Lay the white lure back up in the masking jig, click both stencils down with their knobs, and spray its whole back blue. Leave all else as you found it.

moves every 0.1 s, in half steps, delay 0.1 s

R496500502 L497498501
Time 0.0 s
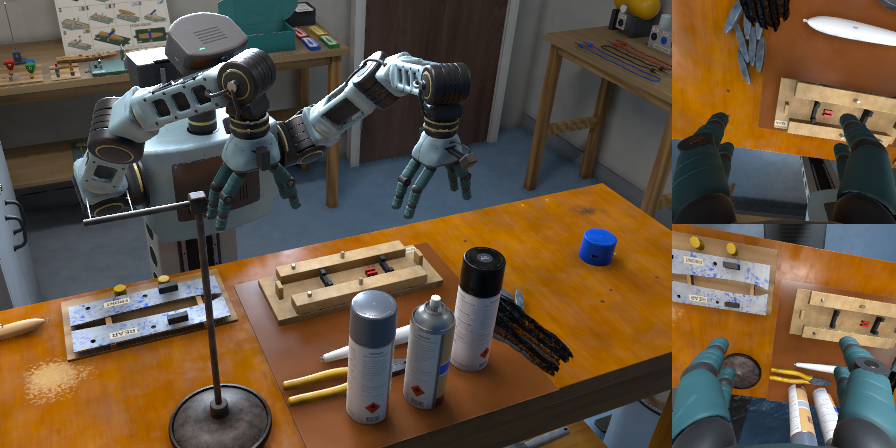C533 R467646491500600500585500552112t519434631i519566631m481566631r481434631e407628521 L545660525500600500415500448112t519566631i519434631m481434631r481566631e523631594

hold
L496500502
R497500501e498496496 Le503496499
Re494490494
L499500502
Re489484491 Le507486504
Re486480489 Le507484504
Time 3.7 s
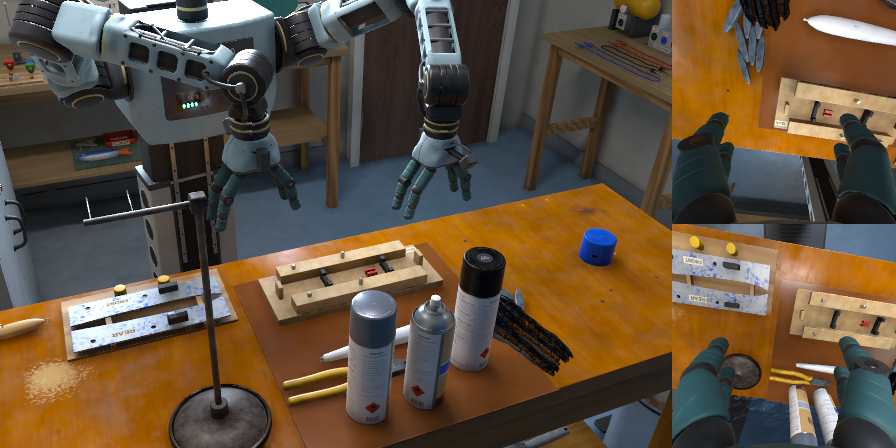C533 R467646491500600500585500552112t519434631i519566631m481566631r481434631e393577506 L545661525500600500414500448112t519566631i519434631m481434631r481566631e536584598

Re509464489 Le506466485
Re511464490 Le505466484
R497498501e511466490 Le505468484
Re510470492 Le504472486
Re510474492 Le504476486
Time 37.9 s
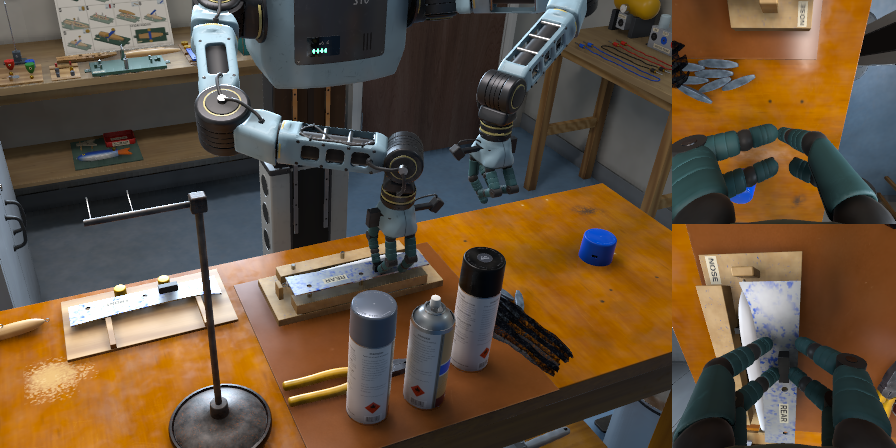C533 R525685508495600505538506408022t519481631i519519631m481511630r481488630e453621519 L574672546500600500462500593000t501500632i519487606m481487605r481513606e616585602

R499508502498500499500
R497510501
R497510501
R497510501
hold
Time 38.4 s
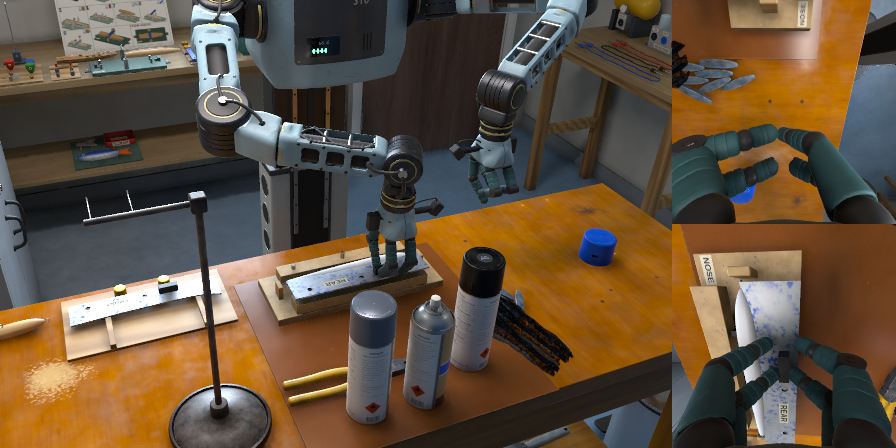C533 R525687508496600504538506408022t519481631i519519631m481511630r481488630e453622520 L574672546500600500462500593000t501500632i519487606m481487605r481513606e616585602

R497504501
R496502502
R496502502
R496504502
R497506501
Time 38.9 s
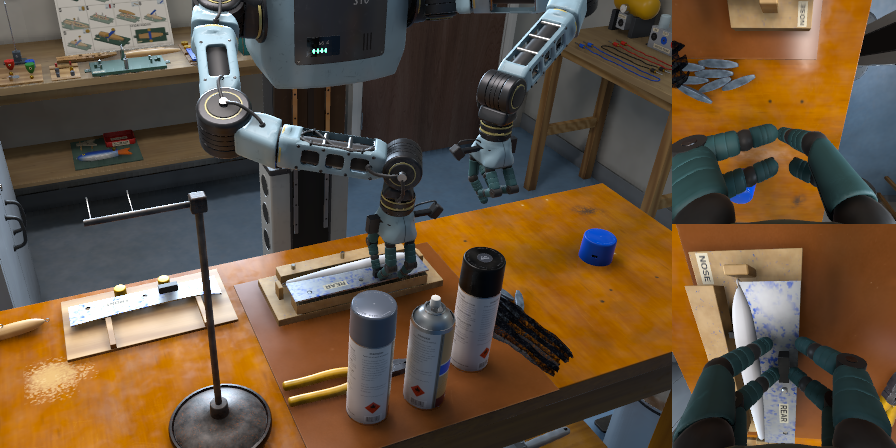C533 R525688508496600504538506408022t519481631i519519631m481511630r481488630e453622520 L574672546500600500462500593000t501500632i519487606m481487605r481513606e616585602

R497510501
hold
hold
hold
R498500503
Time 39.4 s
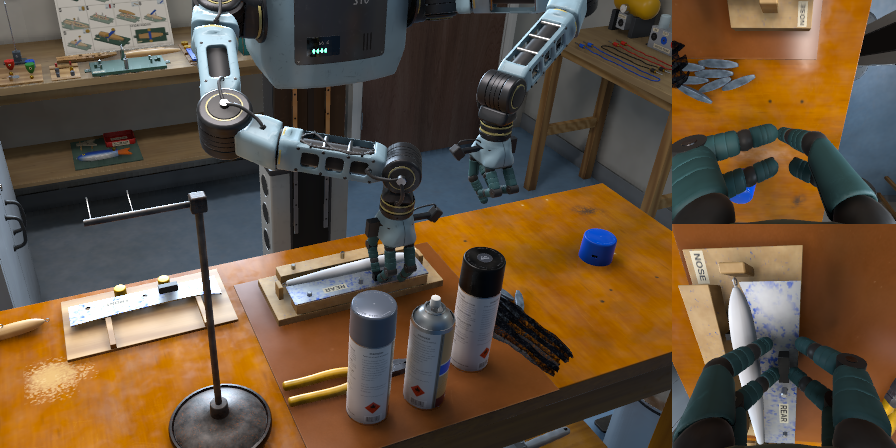C533 R525690508496600504538506407022t519481631i519519631m481511630r481488630e453623520 L574672546500600500462500593000t501500632i519487606m481487605r481513606e616585602

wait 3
R497500501m500491496r500510496
R497498501m500497499r500503499
R497490501t500499500i500501500m500501500r500499500
R497478501t500498500i500502500m500501500r500499500
R493458500t500499500i500501500
R484444500
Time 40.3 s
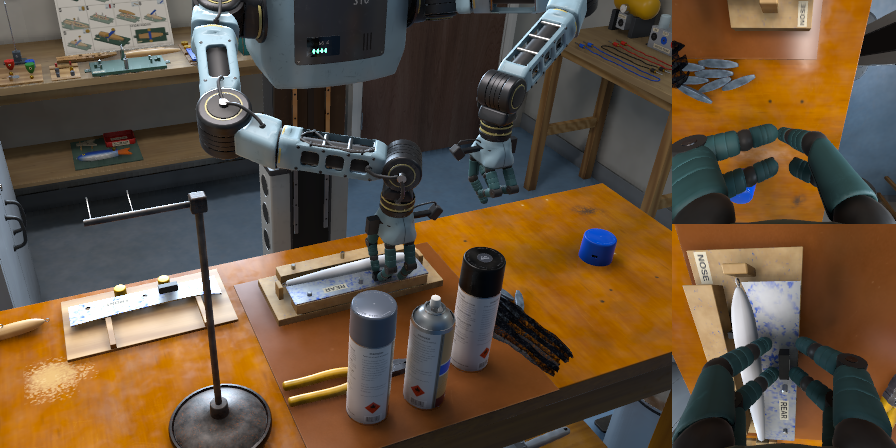C533 R525688508496600504538506408024t519480631i519520631m481513630r481487630e453622520 L574672546500600500462500593000t501500632i519487606m481487605r481513606e616585602

R461446500t500501500i500499500m500504500r500496500
R431460498m500505501r500495501e433480488
R400482496500500500500m500505501e405484492
R378496494498500499500r500497501
R366504494m500502501
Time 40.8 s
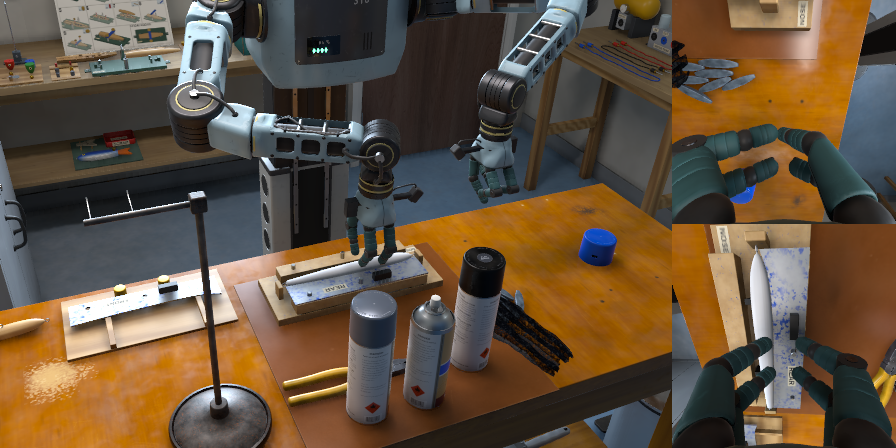C533 R513679508496600504538505407023t519480631i519520631m481517630r481483631e442619518 L574672546500600500462500593000t501500632i519487606m481487605r481513606e616585602

R360506496
R360508496500500500500r500499500
R360508496m500501500
R361508494500500500500
R361508494498500499500
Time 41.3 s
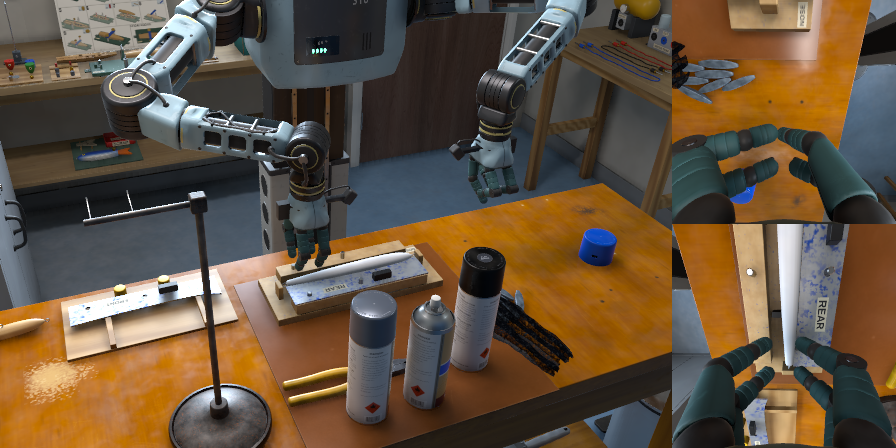C533 R485681506498600502538503407023t519481631i519520631m481519631r481481631e415616523 L574672546500600500462500593000t501500632i519487606m481487605r481513606e616585602

R361508494
R360508496
R363506495
R363506495500500500500
R365506496498500499500
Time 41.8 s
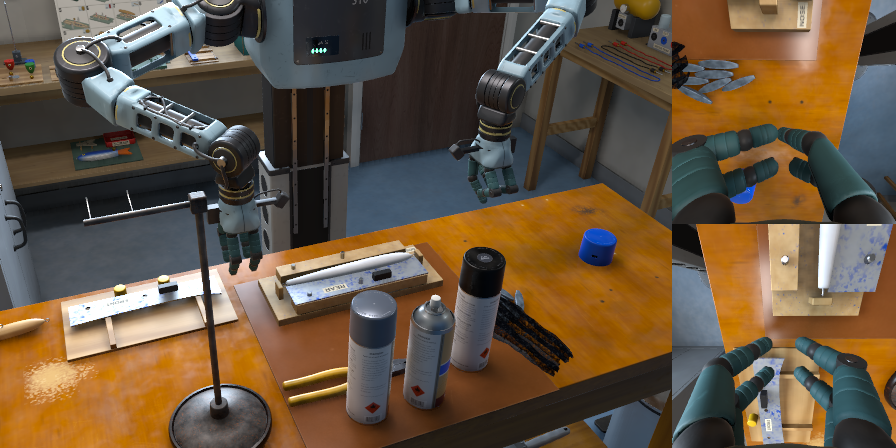C533 R455683505499600502538502407023t519481631i519520631m481519631r481481631e392608537 L574672546500600500462500593000t501500632i519487606m481487605r481513606e616585602

R368508495
R381512496497500501500
R399518498
R431520498
R461520500498500499500
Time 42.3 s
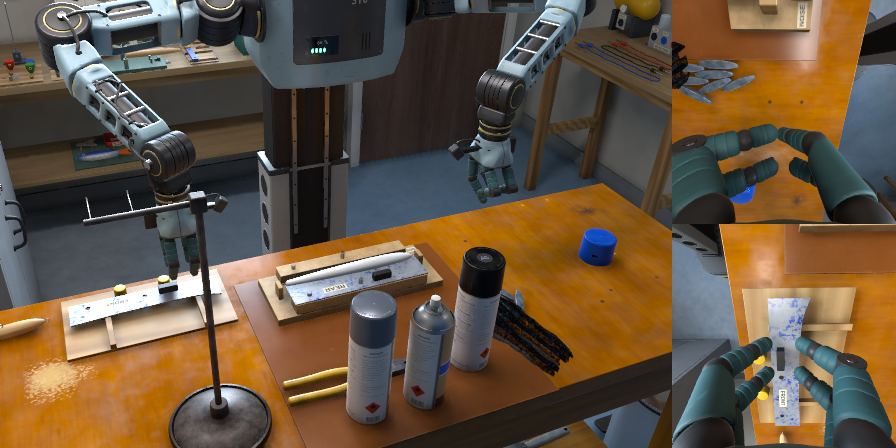C533 R430686504499600501538501408023t519481631i519520631m481519631r481481631e381598551 L574672546500600500462500593000t501500632i519487606m481487605r481513606e616585602

hold
R493506503
hold
hold
hold
hold
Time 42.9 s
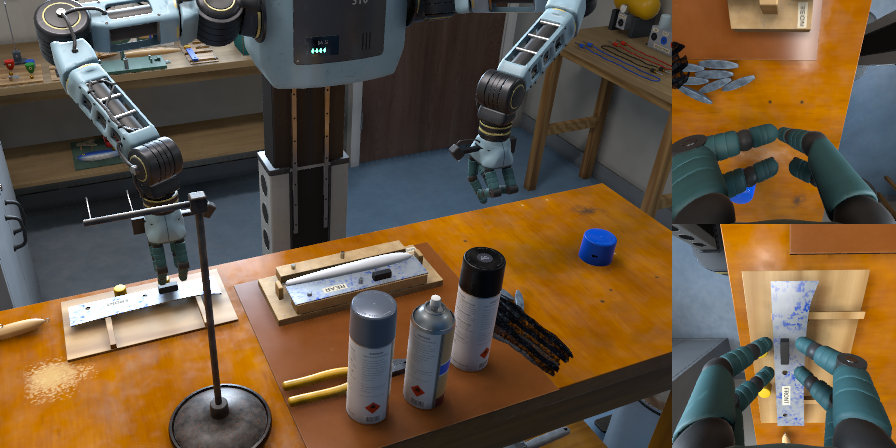C533 R426688504500600500538500407023t519481631i519520631m481519631r481481631e380596553 L574672546500600500462500593000t501500632i519487606m481487605r481513606e615585602

hold
R503500502
hold
R503498502
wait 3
R501506503
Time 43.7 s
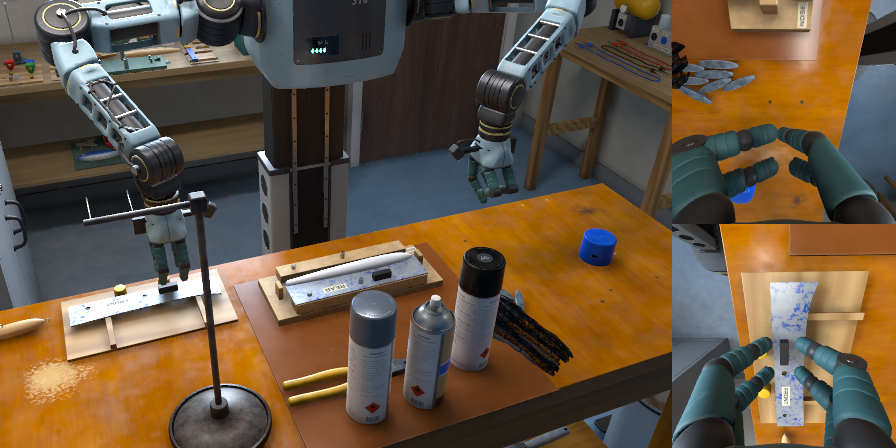C533 R427688504500600500538500407023t519481631i519520631m481519631r481481631e380597553 L574672546500600500462500593000t501500632i519487606m481487605r481513606e615585602

R501514503
R501526503
R502536504
R502534504
R502528504
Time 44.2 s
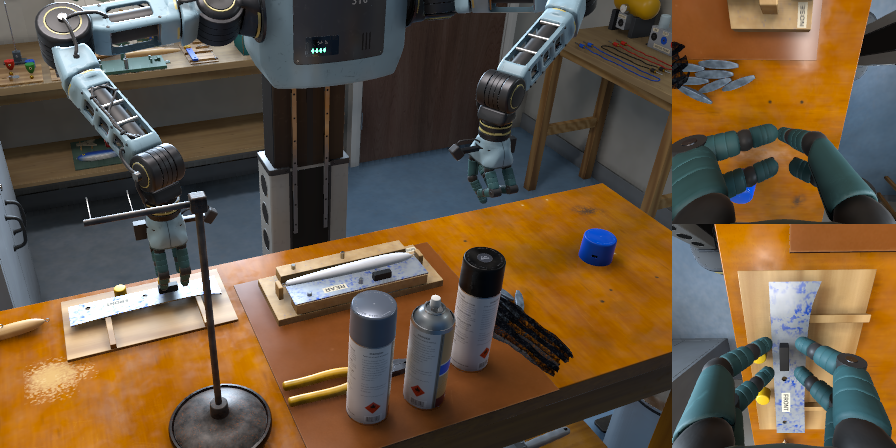C533 R427692504500600500538500407023t519481631i519520631m481519631r481481631e381598551 L574672546500600500462500593000t501500632i519487606m481487605r481513606e615585602

hold
R501506503
hold
hold
Rm500492500r500507500
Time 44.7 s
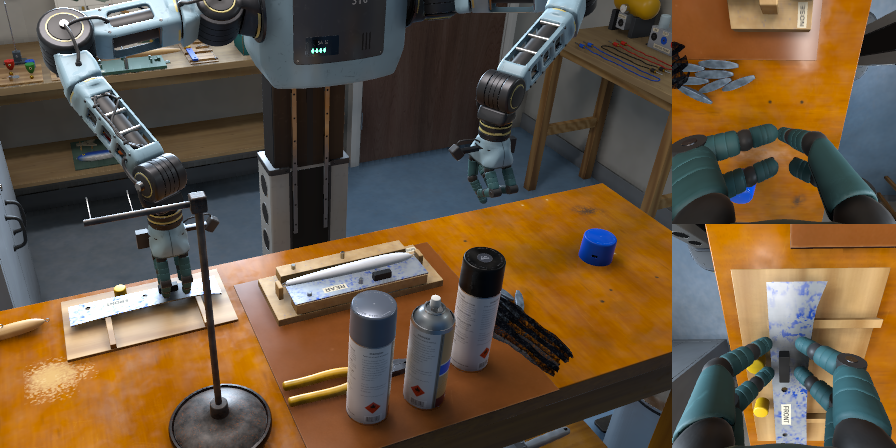C533 R427695504500600500538500407023t519481631i519520631m481519631r481481631e382600550 L574672546500600500462500593000t501500632i519487606m481487605r481513606e615585602

Rm500486495r500514495
Rm500486495r500514495
Rm500487495r500513495
Rm500487494r500513494
hold
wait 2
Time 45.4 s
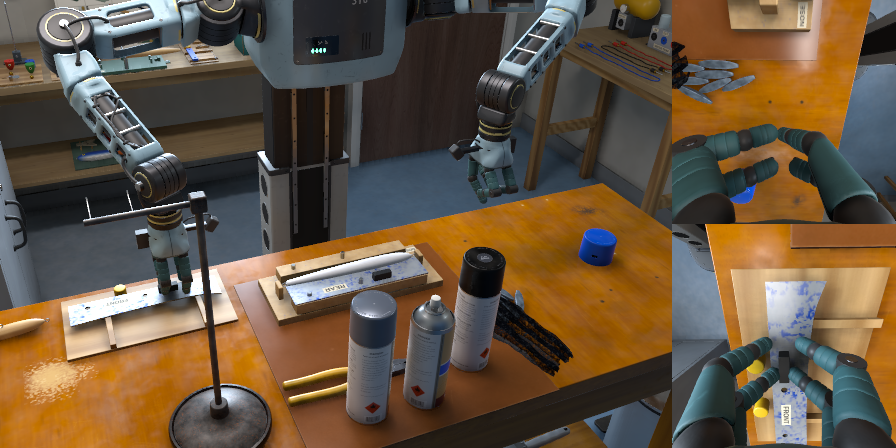C533 R427695504500600500538500407023t519481631i519519631m481512630r481489629e382600550 L574672546500600500462500593000t501500632i519487606m481487605r481513606e615585602

hold
R501486503
R501472503
R503450502
R508432502
R527430509
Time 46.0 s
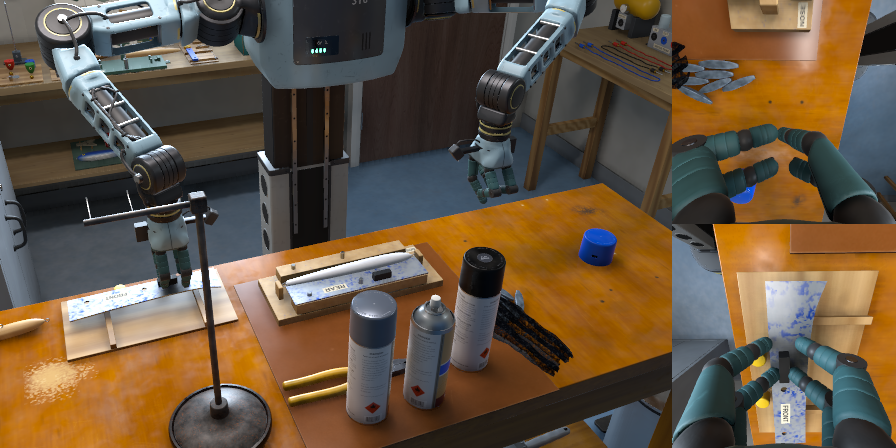C533 R427690504500600500538500407023t519481631i519519631m481512630r481489629e381598551 L574672546500600500462500593000t501500632i519487606m481487605r481513606e615585602

R550442518
R582462526499500502500
R606480533497500501500
R623492536
R630496540e548544431
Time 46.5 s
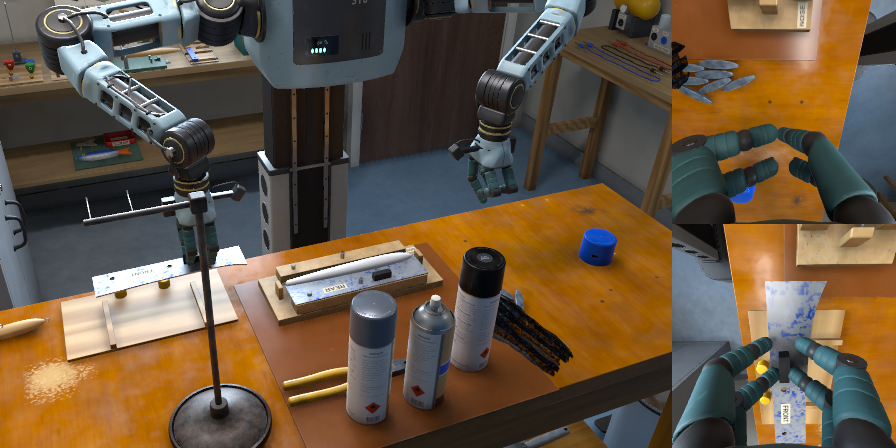C533 R442681508499600499538499407023t519481631i519519631m481512630r481489629e382598550 L574672546500600500462500593000t501500632i519487606m481487605r481513606e615585602

R630496540497500501500e560550426
R630496540496500500500e573550425
R629496542e583554428
R630496543497500498500e593552430
R629498542
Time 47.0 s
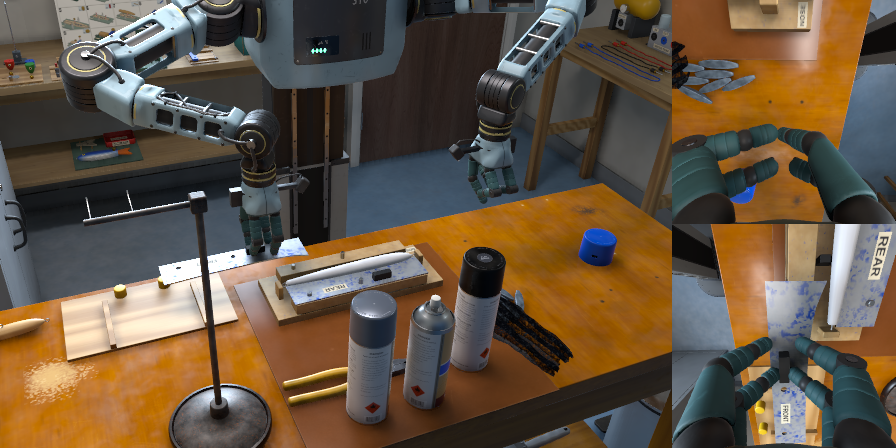C533 R469681516499600497538498407023t519481631i519519631m481512630r481489629e395609535 L574672546500600500462500593000t501500632i519487606m481487605r481513606e615585602

R630498540497500498500
R630496540496500500500
R630496540
R629496542497500498500
R624498542497500498500e629526479
